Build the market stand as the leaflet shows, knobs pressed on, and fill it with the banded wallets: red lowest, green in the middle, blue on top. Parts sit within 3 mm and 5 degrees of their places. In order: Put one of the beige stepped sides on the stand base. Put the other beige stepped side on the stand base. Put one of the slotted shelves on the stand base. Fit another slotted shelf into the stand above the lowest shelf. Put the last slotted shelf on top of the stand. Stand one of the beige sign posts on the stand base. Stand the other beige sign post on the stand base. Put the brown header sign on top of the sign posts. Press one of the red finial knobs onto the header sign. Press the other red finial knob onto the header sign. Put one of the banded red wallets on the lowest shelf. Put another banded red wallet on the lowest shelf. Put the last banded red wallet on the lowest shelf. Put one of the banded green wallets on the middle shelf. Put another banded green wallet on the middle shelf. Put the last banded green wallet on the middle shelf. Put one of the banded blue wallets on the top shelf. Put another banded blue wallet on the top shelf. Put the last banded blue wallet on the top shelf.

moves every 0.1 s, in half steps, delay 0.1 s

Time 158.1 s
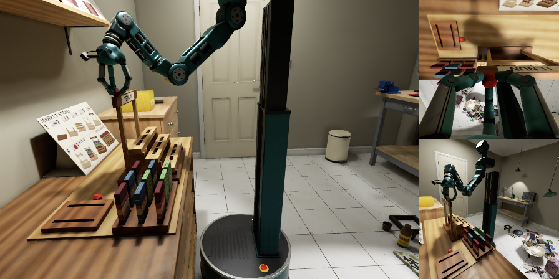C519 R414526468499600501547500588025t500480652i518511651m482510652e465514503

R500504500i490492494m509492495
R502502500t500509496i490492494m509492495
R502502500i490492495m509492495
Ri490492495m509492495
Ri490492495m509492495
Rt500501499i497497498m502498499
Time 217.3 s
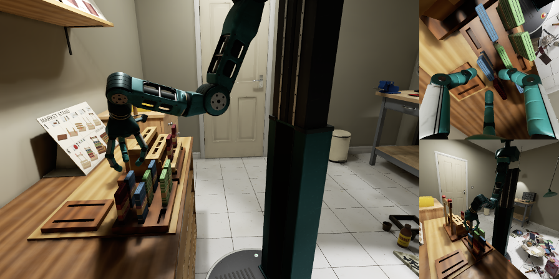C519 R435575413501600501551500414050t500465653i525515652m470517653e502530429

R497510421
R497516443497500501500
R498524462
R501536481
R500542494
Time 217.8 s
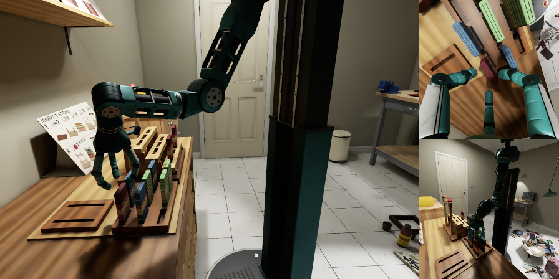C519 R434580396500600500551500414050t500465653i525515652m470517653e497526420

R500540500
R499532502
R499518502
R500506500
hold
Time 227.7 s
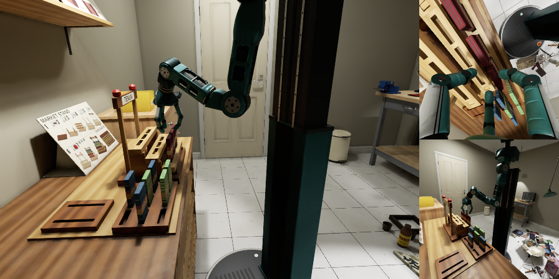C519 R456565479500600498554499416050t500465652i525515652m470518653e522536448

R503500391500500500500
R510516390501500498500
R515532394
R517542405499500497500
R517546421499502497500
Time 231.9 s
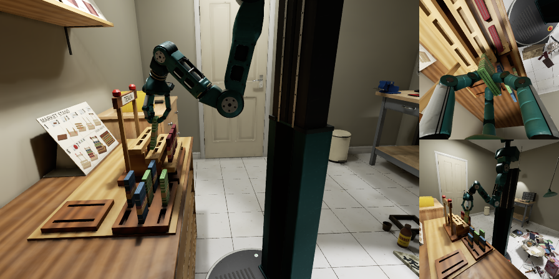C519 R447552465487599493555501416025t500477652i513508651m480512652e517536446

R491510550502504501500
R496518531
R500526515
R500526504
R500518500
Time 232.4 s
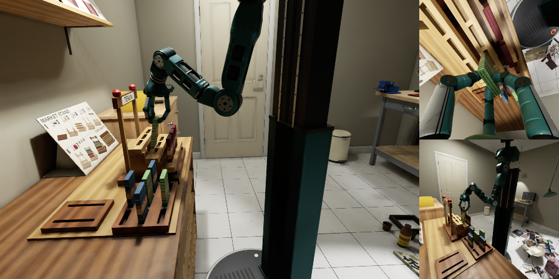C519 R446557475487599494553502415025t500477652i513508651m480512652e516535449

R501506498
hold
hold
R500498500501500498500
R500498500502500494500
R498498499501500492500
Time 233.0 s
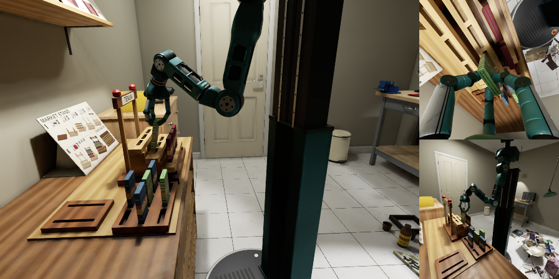C519 R446558475487599494553502415025t500477652i513508651m480512652e517536449

R498504499
R500508500
R500512500
R500512500
R503510499
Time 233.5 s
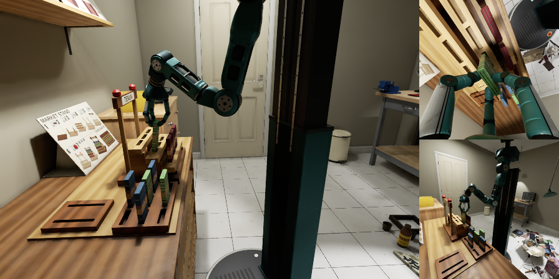C519 R445559475491599495553500415025t500477652i513508651m480512652e515535449

R504506501
R506504507
R502502505501500496500
R496502500503500493500
R491504496504500491500
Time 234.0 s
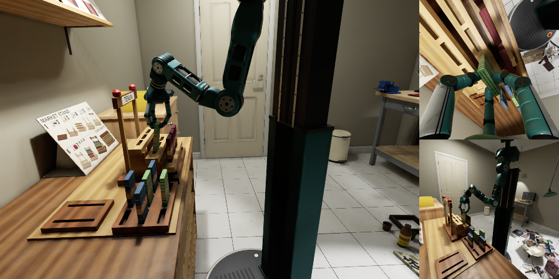C519 R446561476492600495553500415025t500477652i513508652m480511652e516535449

R489506496502500490500
R489508496502500490500
R491508496503500493500
R490510498503500493500
R490512498502500490500
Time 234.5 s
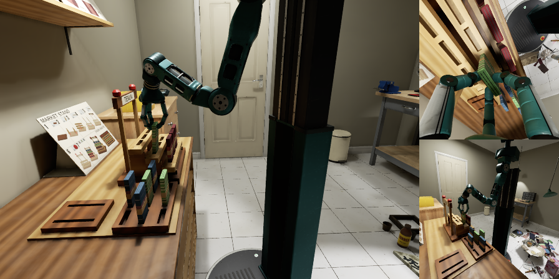C519 R444562475499600498553499415024t500477652i513508651m480511651e511534449

R502500501500500500500
R507498505
hold
R502498501
hold
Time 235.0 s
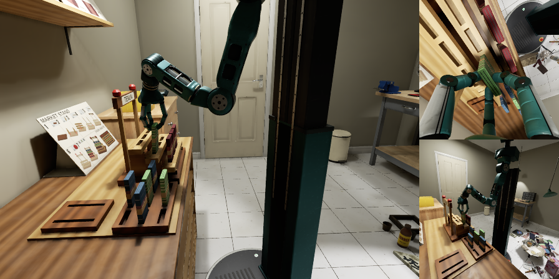C519 R444562475501600498553498415024t500477652i514508652m481511651e510534449

hold
R498502499501500498500
R498506499500500496500
R496510499500500494500
R494510500502500494500
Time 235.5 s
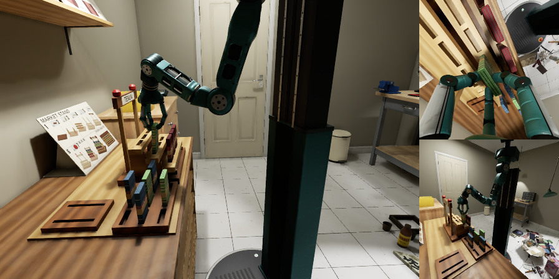C519 R444563475502600498553497415024t500477652i514508652m481511651e510534449

R492508499502500494500
R494510498502500494500
R494510498502500494500
R496506499501500496500
R498502499
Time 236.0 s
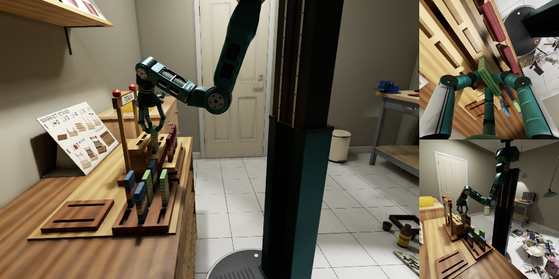C519 R442565475508600500553496415024t500477652i514508652m481511651e507533449

hold
hold
Rt500487500i506504499m492504499
Rt500489498m494504498
Rt500490498i506504499m494504498
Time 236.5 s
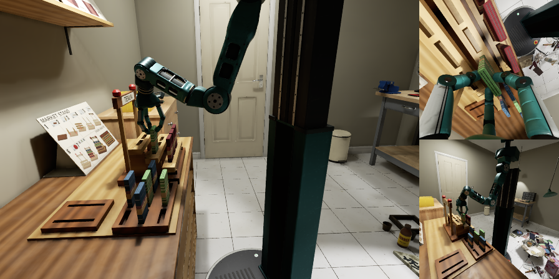C519 R442566474508600500553496415032t500471652i516509651m478513650e506533449

Rt500493500i508505500m490506500
Rt500498502i507504501m493504502
Ri505503502m497502503
Rt500502501
Ri500500501
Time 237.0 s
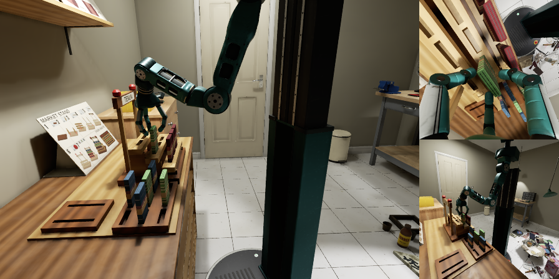C519 R442566474508600500553496415051t500464652i526515652m469518652e506533449

hold
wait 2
R497480501
R496462499
R497458490
R500464478497500501500
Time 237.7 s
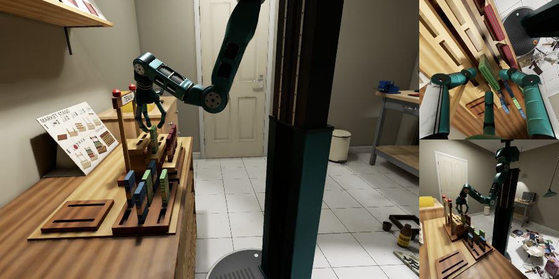C519 R441561474508600500553496415050t500465652i525515652m470518652e505532449

R501474460496500505500
R507482440495498507500
R514492422493498506500
R521502409491500505500
R528522408488502504500
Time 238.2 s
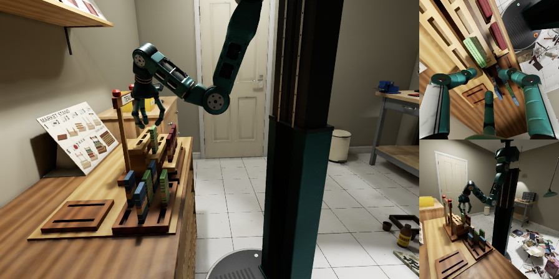C519 R443555459503600496554495416050t500465652i525515652m470518652e505533446

R534540410487502501500
R537554414487502499500
R541558415487502499500
R543556416487500501500
R541548420484500502500
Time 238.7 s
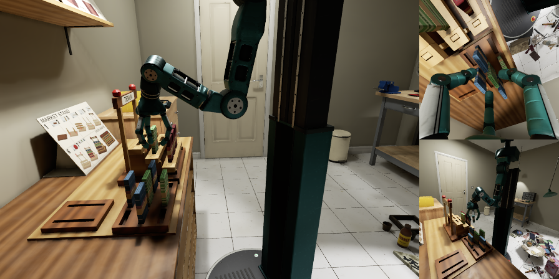C519 R453568435502599486552487416050t500465652i525515652m470518652e518536442

R537540429485500500500
R530534441489500500500
R520536461492500499500
R512540477494500500500
R504544489
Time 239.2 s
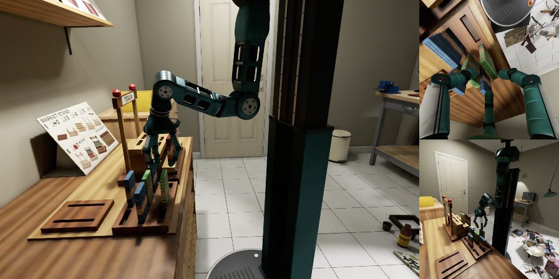C519 R461578419501597476552479417050t500465652i525515652m470518652e527537442

R501548496
R500544500
R499532502
R499516502
R500506500
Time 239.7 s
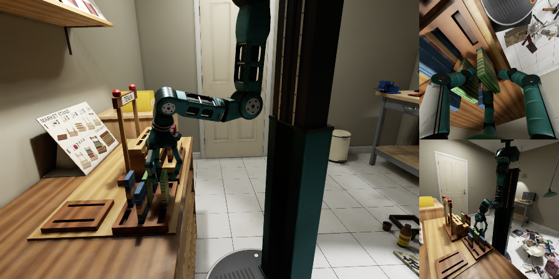C519 R461589418501597475552478418050t500465652i525515652m470518652e530537443

hold
hold
Rt500510500i492496500m508495500
Rt500511500i490494498
Rt500509500i489494497m508495500
Ri489494496
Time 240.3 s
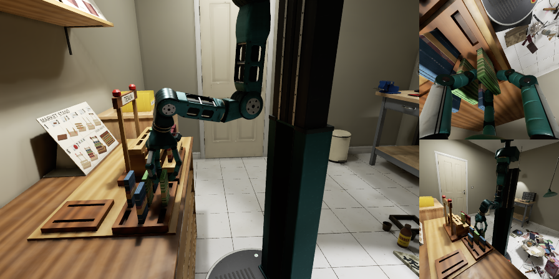C519 R461589418501597475552479418036t500473652i520511652m475514652e530537444

Ri490494497
Ri490494497m503498500
Rt500502500i490494496m504498499
Rt500503500m506497499
Rt500504499i490494495m507496498
Rt500505498m508495497
Rt500505498m509495496
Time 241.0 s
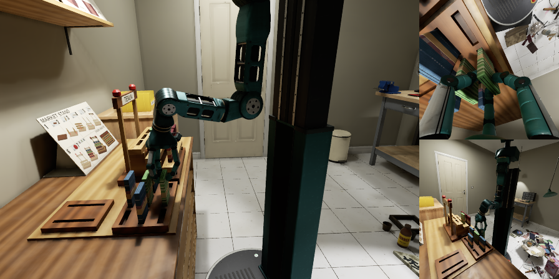C519 R461589418501597475552479418025t500476653i513508651m479512653e530537444

hold
R500496500
R500478500
R499458502
R501448507
R503444519
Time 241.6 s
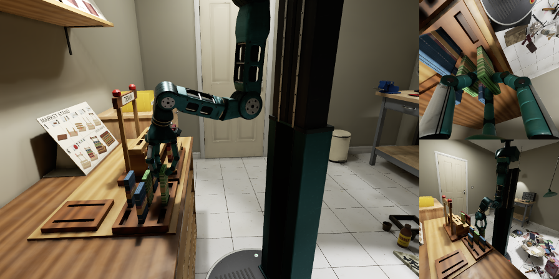C519 R461583418501597475552479417025t500476653i513508652m480512653e530537443

R506448539501498503500
R510454560501496503500
R517458582503494503500
R519460598506496502500
R525462605506498500500
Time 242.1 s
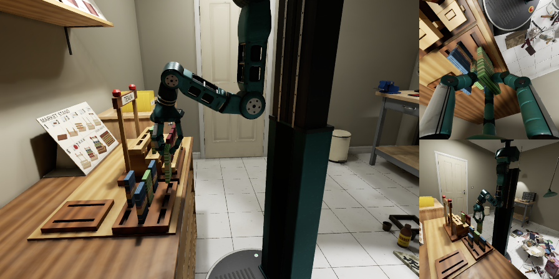C519 R464570434499597477555481419025t500476653i513508652m480511653e533537445

R526464607509500499500
R526462607510502497500
R523458604508504497500
R515450603506504500500
R505444601507502503500
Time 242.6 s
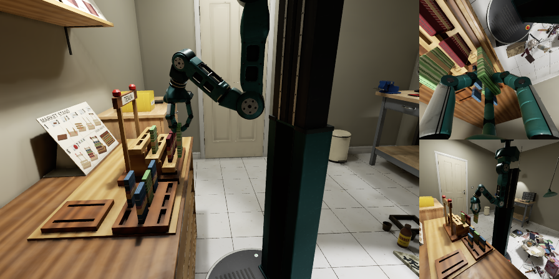C519 R471559462500598482554485417025t500476653i513508652m480511653e534537444

R495438599509498506500
R486438594510496508500
R476440587509496510500
R467446577506496511500
R460462562501498507500
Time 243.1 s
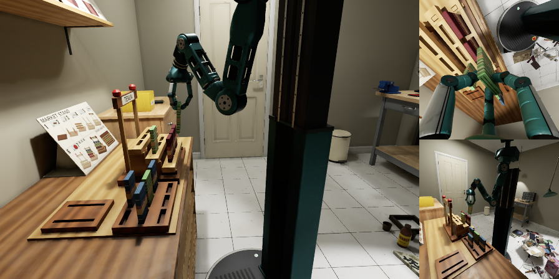C519 R467543487493599488556495418025t500476653i513508652m480511652e519536454

R453482548496498505500
R443502533490500504500
R438520520486500503500
R437542507482502501500
R441558498481504499500
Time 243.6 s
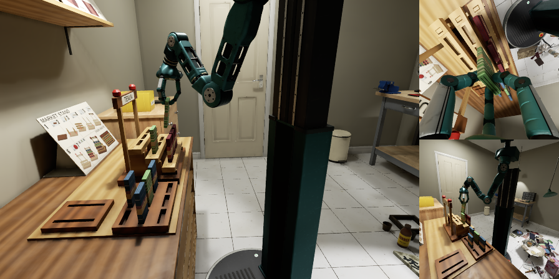C519 R453543497489597480558490419025t500476653i513508652m480511652e507531465

R457562494484504498500
R477558493489502500500
R491548494
R499534497
R501518498
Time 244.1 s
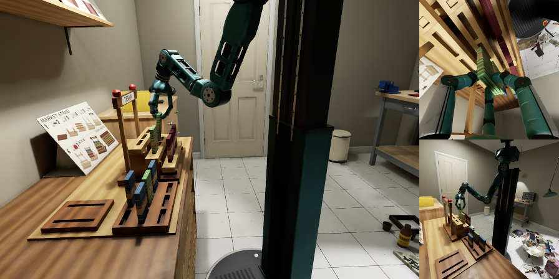C519 R445557496490595469556480419025t500476653i513508652m480511652e506530465

hold
hold
hold
R500502500
R500508500
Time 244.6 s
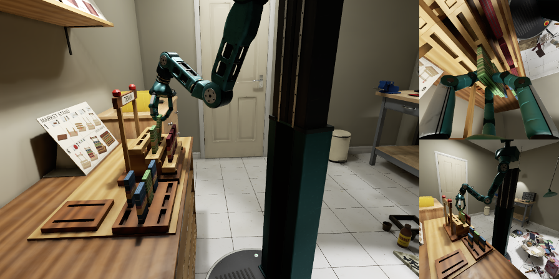C519 R445559496490595470556480419025t500476653i513508652m480511652e507531464

R501510498501500498500
R501510498
R500510500501500498500
R501508503
R504504506
